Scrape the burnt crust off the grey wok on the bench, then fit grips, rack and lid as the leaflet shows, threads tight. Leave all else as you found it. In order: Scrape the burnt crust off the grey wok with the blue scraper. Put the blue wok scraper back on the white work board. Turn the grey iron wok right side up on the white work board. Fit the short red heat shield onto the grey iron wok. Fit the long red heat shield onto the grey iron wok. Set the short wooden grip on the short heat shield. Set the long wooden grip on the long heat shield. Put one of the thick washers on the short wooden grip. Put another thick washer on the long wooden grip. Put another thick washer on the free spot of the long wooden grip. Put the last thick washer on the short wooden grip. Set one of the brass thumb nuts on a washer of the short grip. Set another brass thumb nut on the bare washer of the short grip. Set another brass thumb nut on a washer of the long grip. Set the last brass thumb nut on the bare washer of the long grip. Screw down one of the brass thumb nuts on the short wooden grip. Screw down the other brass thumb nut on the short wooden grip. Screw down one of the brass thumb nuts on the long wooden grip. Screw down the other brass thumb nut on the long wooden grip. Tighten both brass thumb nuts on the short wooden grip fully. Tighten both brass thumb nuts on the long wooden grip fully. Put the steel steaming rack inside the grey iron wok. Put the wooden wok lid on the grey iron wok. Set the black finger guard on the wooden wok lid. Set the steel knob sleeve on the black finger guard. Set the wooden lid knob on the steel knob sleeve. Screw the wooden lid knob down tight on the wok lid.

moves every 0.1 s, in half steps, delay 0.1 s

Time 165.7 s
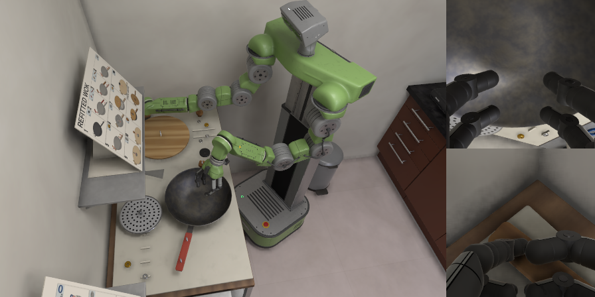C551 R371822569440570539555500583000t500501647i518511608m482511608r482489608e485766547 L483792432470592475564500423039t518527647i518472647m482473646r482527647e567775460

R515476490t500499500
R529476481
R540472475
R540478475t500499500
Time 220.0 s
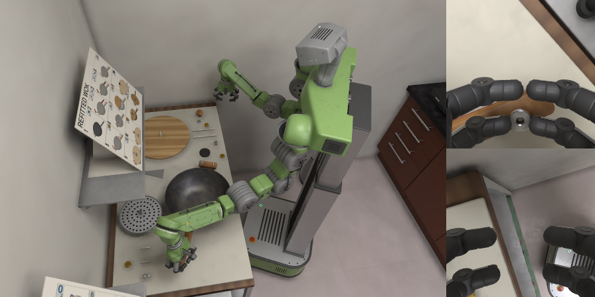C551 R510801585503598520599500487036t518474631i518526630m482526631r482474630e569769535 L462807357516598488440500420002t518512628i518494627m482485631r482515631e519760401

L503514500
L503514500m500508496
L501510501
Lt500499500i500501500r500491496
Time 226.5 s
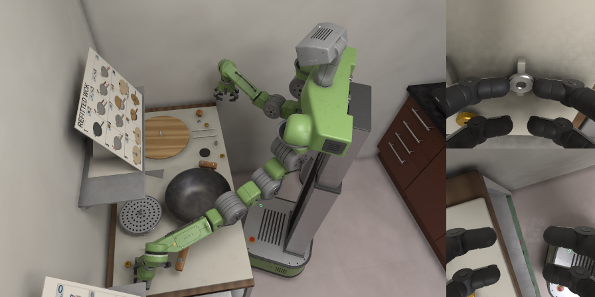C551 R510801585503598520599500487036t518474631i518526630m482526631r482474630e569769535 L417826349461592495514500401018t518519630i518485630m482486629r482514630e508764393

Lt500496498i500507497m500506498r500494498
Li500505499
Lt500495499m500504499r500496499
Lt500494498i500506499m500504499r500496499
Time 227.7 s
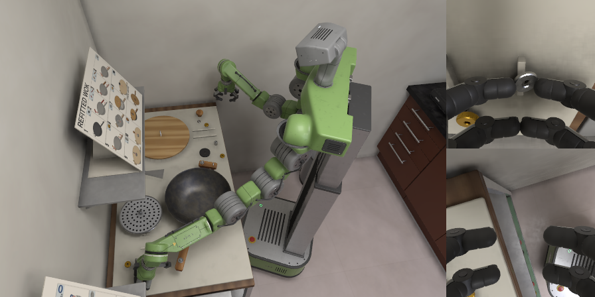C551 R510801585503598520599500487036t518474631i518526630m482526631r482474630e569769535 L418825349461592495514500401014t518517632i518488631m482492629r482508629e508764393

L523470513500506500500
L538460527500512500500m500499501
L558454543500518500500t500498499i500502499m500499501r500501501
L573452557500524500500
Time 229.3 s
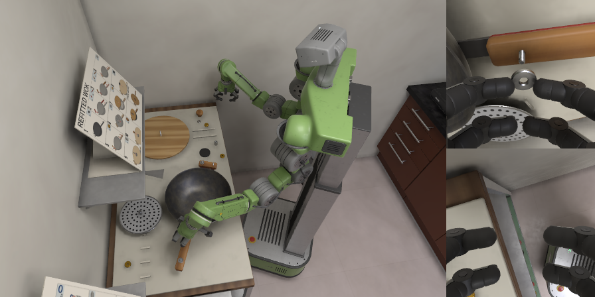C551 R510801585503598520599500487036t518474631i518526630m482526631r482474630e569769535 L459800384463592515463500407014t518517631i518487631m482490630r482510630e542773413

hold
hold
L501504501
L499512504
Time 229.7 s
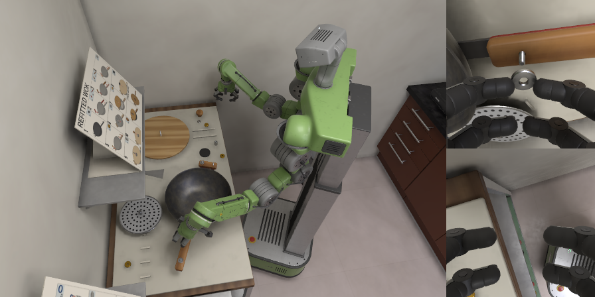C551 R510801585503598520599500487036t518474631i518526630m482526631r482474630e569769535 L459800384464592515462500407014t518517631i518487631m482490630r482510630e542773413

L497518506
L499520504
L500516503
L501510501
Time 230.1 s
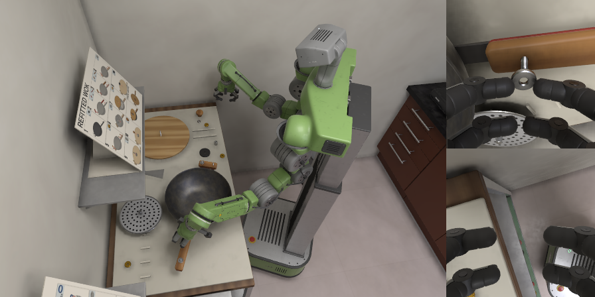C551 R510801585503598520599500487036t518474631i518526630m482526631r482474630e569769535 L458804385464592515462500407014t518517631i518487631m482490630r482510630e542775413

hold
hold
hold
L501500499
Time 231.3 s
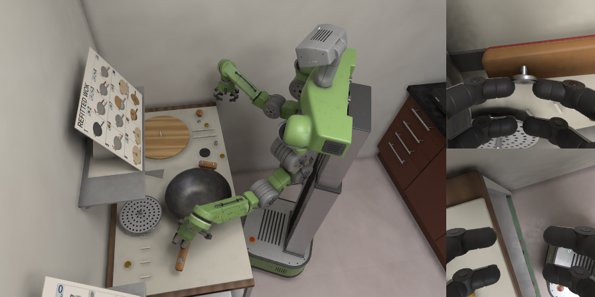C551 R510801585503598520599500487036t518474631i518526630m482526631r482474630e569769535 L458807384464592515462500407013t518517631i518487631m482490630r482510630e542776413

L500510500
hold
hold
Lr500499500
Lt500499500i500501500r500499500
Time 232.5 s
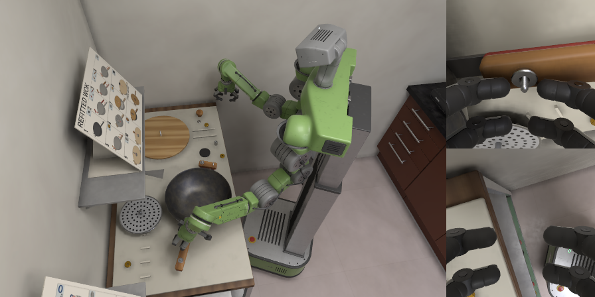C551 R510801585503598520599500487036t518474631i518526630m482526631r482474630e569769535 L458809385464592515462500407028t518524630i518480630m482481630r482518630e543777414

Lt500511501i500487500
Lt500508501i500494500
L501500501500500500500t500499501i500498501
Lt500496500i500500501
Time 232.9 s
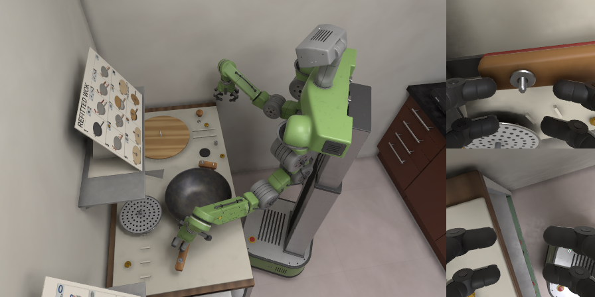C551 R510801585503598520599500487036t518474631i518526630m482526631r482474630e569769535 L458809384464592515462500407044t518533630i518473630m482474630r482526630e543777414

Lt500495500
hold
Lt500498500i500501500m500501500r500499500
Lt500498500i500499500m500500501r500500501
Li500499501
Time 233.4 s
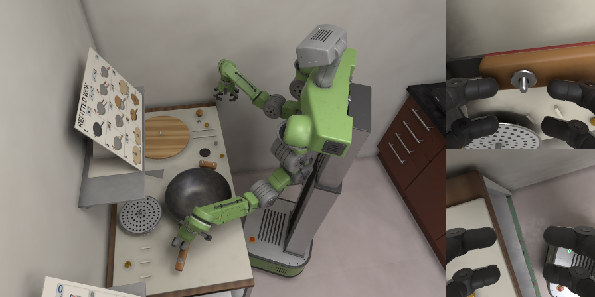C551 R510801585503598520599500487036t518474631i518526630m482526631r482474630e569769535 L458809384464592515462500407037t518527630i518475630m482474630r482526630e542777414

L501498499i500498501r500501500
L501494499
L500490497i500498501
L501476499
L501466499i500501500
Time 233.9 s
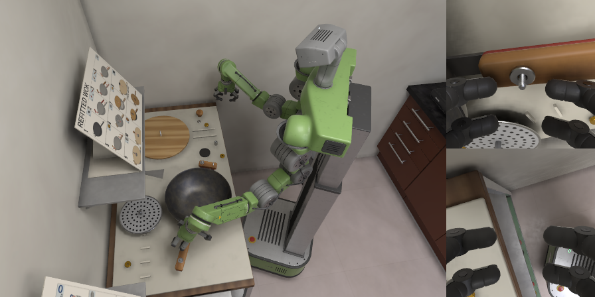C551 R510801585503598520599500487036t518474631i518526630m482526631r482474630e569769535 L458808384464592515462500407038t518527630i518473631m482473631r482527631e542776413

L503466500i500501500
L503472500
hold
L500494500
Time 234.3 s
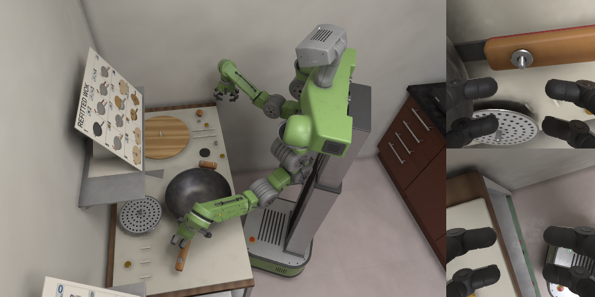C551 R510801585503598520599500487036t518474631i518526630m482526631r482474630e569769535 L458802384464592515462500407037t518527630i518474631m482473631r482527631e541773413

hold
hold
R499500499499506501500m500499499r500501500 L503498500
R496502496497514503500t500501499i500499500
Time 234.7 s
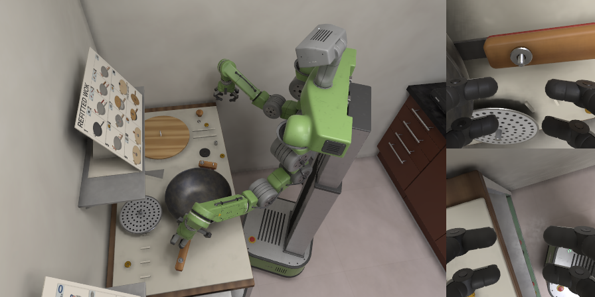C551 R510801585503598519599500486036t518474631i518526630m482526631r482474630e569769535 L458802384464592515462500407037t518527630i518474631m482473631r482527631e541773413

R490504493496528504500t500501500m500499500
R483506489493542504500
R478508485492554506500
R474508484490562507500
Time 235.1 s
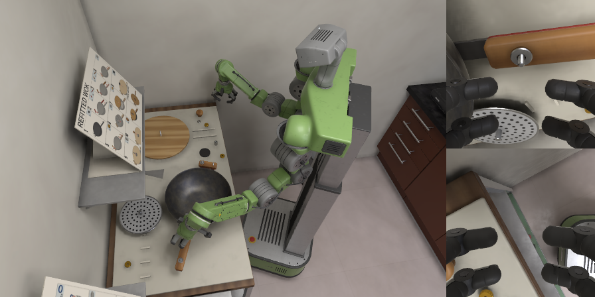C551 R507803583504599514592502460035t518475631i518525630m482525631r482475630e566765536 L458802384464592515462500407037t518527630i518474631m482473631r482527631e541773413

R473510482489566509500e483482509
R473508482489566509500e483488509
R473510482489566509500e483492509
R473508482490566507500
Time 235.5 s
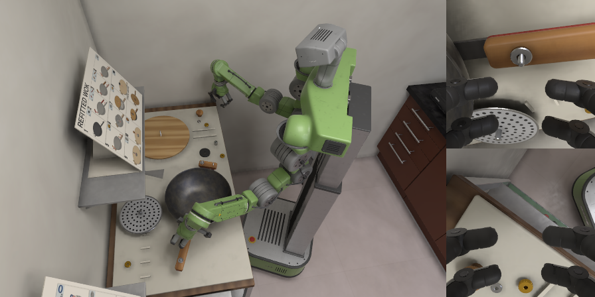C551 R501805579503600505563502423034t518475631i518525630m482525631r482475630e563762538 L458802384464592515462500407037t518527630i518474631m482473631r482527631e541773413

R473510482489566506500
R473510482489566503500
R473508482489566500500
R473508482489566498500
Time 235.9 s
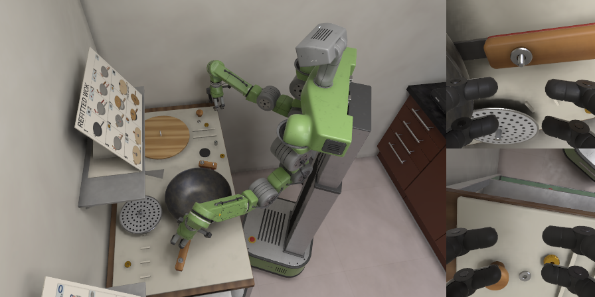C551 R495807576502600497527497404034t518475631i518525630m482525631r482475630e560759539 L458802384464592515462500407037t518527630i518474631m482473631r482527631e541773413

R473508482489566498500e476490511
R474510484487566496500e478494512
R475510482489568495500e479492511
R473508482489568495500e480494509
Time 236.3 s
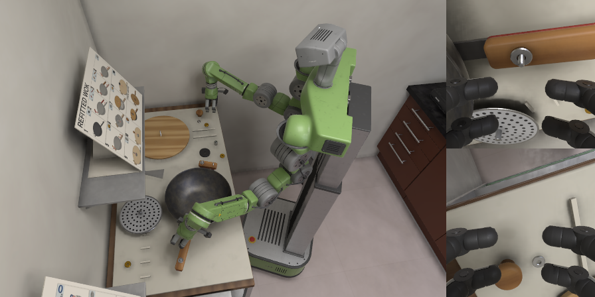C551 R489809572501599488480489403034t518475631i518525630m482525631r482475630e556756541 L458802384464592515462500407037t518527630i518474631m482473631r482527631e541773413

R473510482489566495500e480498509
R473510482487564493500e479500511
R473508482487564491500e476500511
R473510482485564486500
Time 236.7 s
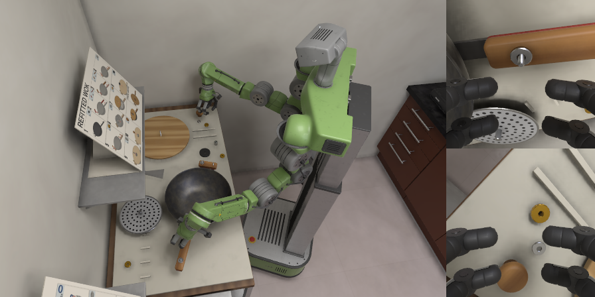C551 R483811568499598480438484423034t518475631i518525630m482525631r482475630e552755543 L458802384464592515462500407037t518527630i518474631m482473631r482527631e541773413

R473510482487564485500
R473508482485564483500
R475508482487564482500
R474508484487564482500
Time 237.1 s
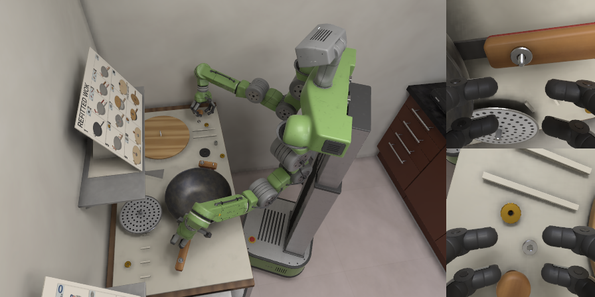C551 R477813564500596470409487460034t518475631i518525630m482525631r482475630e546752545 L458802384464592515462500407037t518527630i518474631m482473631r482527631e541773413

R474510484487560485500
R478510485488556486500
R484510488491544489500
R488508492493532493500
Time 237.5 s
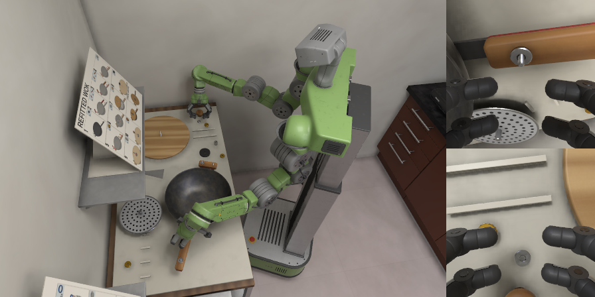C551 R472816560497593463400497501034t518475631i518525630m482525631r482475630e542750547 L458802384464592515462500407037t518527630i518474631m482473631r482527631e541773413

R494506495496518496500
R499504499
hold
R503500500
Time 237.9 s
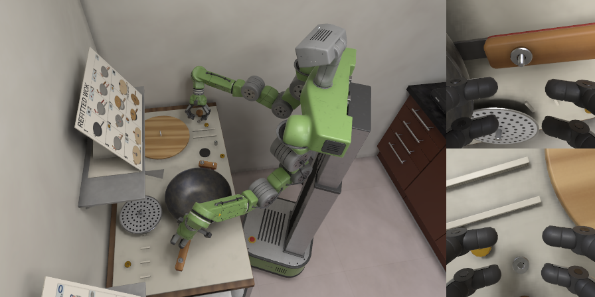C551 R470817559496592461401500512034t518475631i518525630m482525631r482475630e541751548 L458802384464592515462500407037t518527630i518474631m482473631r482527631e541773413

hold
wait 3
R503500503
hold
hold
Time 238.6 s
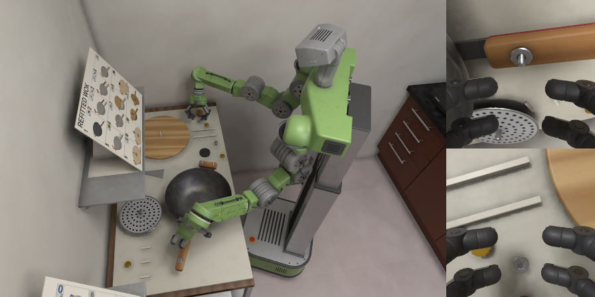C551 R470817559496592461401500512034t518475631i518525630m482525631r482475630e541751548 L458802384464592515462500407037t518527630i518474631m482473631r482527631e541773413

hold
R504506501e500514500 Le499498499
R504516501e501524501 Le500496500
R504532504
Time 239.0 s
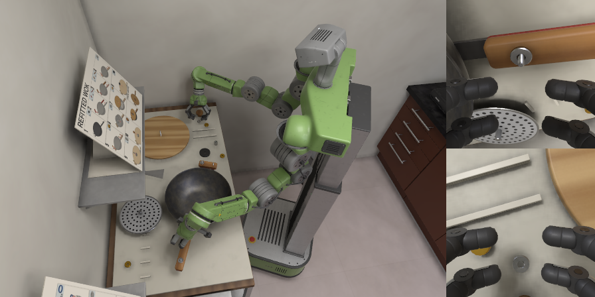C551 R471818560495592461401500512034t518475631i518525630m482525631r482475630e541752548 L458802384464592515462500407037t518527630i518474631m482473631r482527631e541773413

R504540507
R504540504
R503530503
R503518500
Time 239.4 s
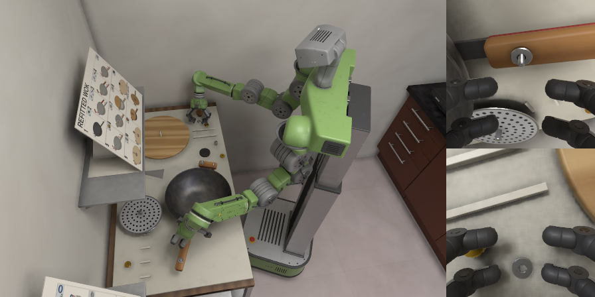C551 R471826561496592461401500512034t518475631i518525630m482525631r482475630e541757548 L458802384464592515462500407037t518527630i518474631m482473631r482527631e541773413

R503510500
hold
hold
R503504500
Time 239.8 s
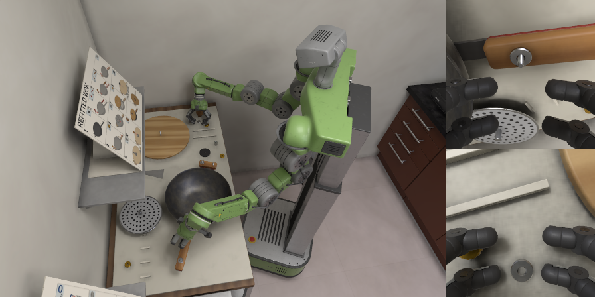C551 R471827561495592462401500512034t518475631i518525630m482525630r482475630e541758548 L458802384464592515462500407037t518527630i518474631m482473631r482527631e541773413

Rt500502500i500498501m500498501r500502501
Rt500508500i500492501m500492501r500508501
Rt500511499i500488500m500488500r500512500
Rt500510500i500493500m500489500r500511500
Rt500499499i500497498m500497499r500502499
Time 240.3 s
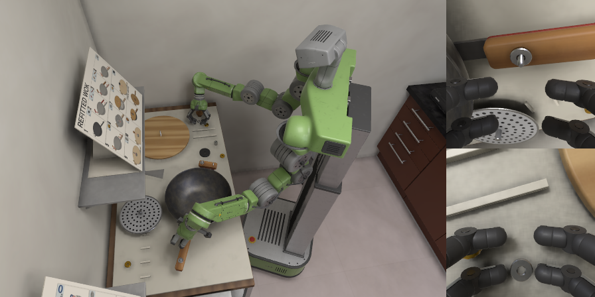C551 R471827561495592462401500512014t518485631i518516631m482516630r482484630e541758548 L458802384464592515462500407037t518527630i518474631m482473631r482527631e541773413

Rt500500498i500495496m500495497r500504497
Rt500501497i500493496m500494496r500506496
Rt500502499i500496498m500496498r500504498
Ri500498500m500495498r500505498
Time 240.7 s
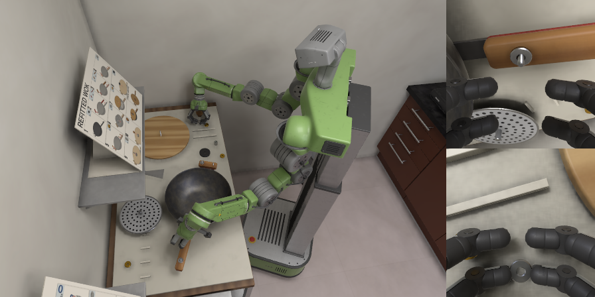C551 R471828561495592462401500512009t518485628i518511627m482516629r482484629e541758548 L458802384464592515462500407037t518527630i518474631m482473631r482527631e541773413

Ri500499500m500494498r500506498
Rt500501500i500498500
Rm500493497r500507497
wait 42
R503500500
R504496498e500506500
R504488496e503506497
R504478490e507506493
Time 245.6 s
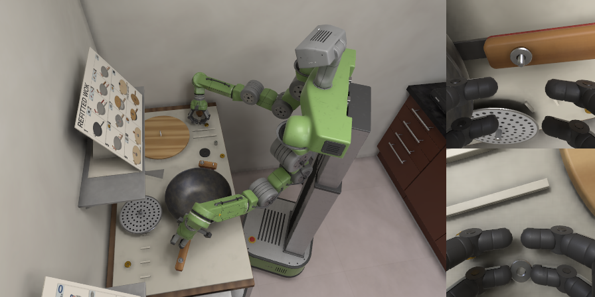C551 R471827561496592461401500512006t518486628i518508627m482516629r482484629e541759548 L458802384464592515462500407037t518527630i518474631m482473631r482527631e541773413

R506468470e512510481
R511468444e522514468
R517466415e531512452
R521466393
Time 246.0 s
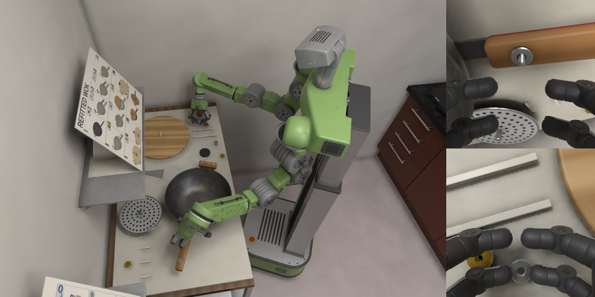C551 R472822555495592462401500512006t518486628i518508627m482516629r482484629e544761544 L458802384464592515462500407037t518527630i518474631m482473631r482527631e541773413

R523468382
R524470378
R523468376e538506448
R523470376e534522452 Le499500499
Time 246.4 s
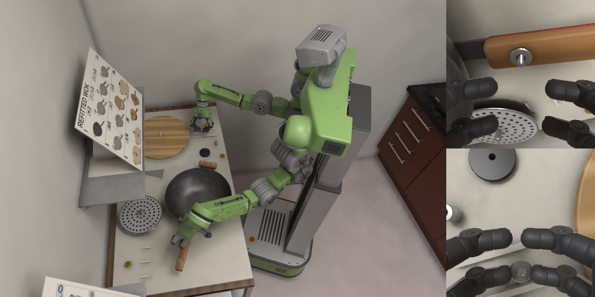C551 R476816532495592462401499512006t518486628i518508627m482516629r482484629e553761533 L458802384464592515462500407037t518527630i518474631m482473631r482527631e542772413

R524470378
R524468375
R524468375
R524470378
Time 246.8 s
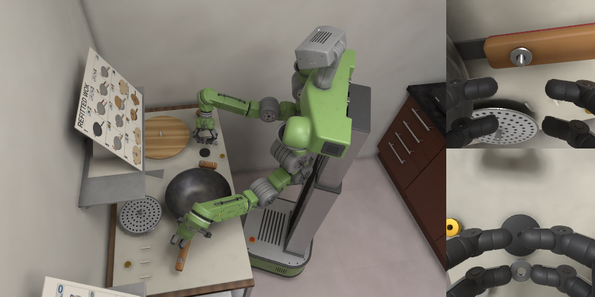C551 R481809507495592462401500512006t518486628i518508627m482516629r482484629e560764523 L458802384464592515462500407037t518527630i518474631m482473631r482527631e541772413

R523472382
R522474392
R518482413
R514488439
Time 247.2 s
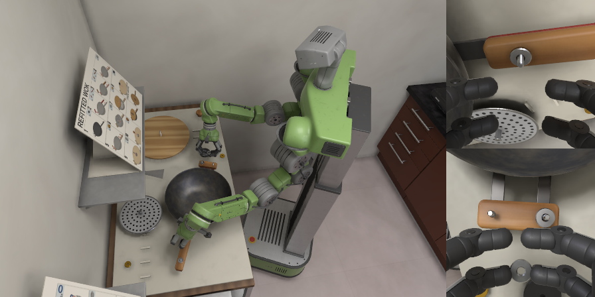C551 R486804483495593462401500512006t518486628i518508627m482516629r482484629e564763516 L458802384464592515462500407037t518527630i518474631m482473631r482527631e541772413

R507496466
R504500487
hold
hold
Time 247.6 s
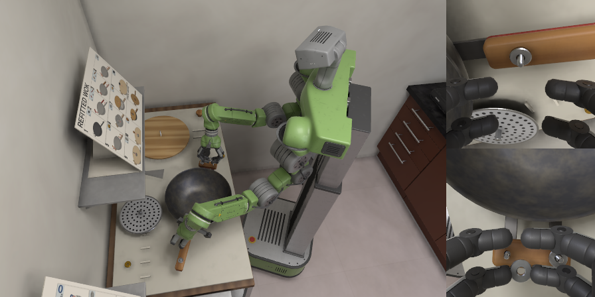C551 R488803474495592462401500512006t518486628i518508627m482516629r482484629e564763514 L458802384464592515462500407037t518527630i518474631m482473631r482527631e541772413

hold
R508500497 Le503490503
R514502491
R518506487
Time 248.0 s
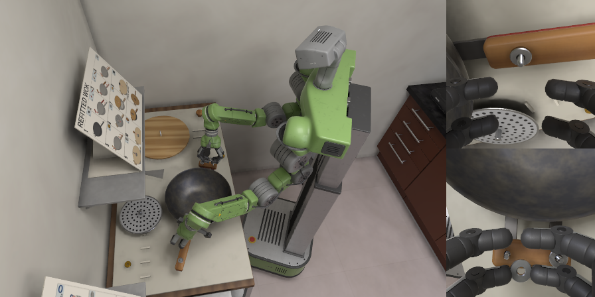C551 R488803474495592462401500512006t518486628i518508627m482516629r482484629e565762514 L458802384464592515462500407037t518527630i518474631m482473631r482527631e542771413

R519512488
R514508491
R508506497
hold
